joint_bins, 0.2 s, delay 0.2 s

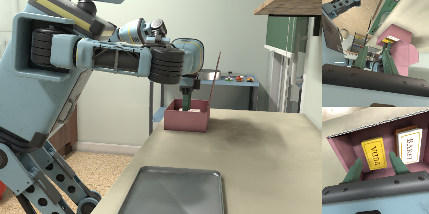R joints 111 11 -84 90 84 -94 90, 483 13 888, -2 1 -100, 19 98 1, 66. L joints 100 94 -61 111 143 -84 -70, 368 360 1046, -3 -77 -64, 100 0 -4, 36. Torso joints 386. Base. Camera 381 -1272 1168, 1 98 -21, 100 0 2

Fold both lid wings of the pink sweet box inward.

131 159 134 165 134 130 95 152 128 127 129 128 128 128 129 84 128 128 128 128
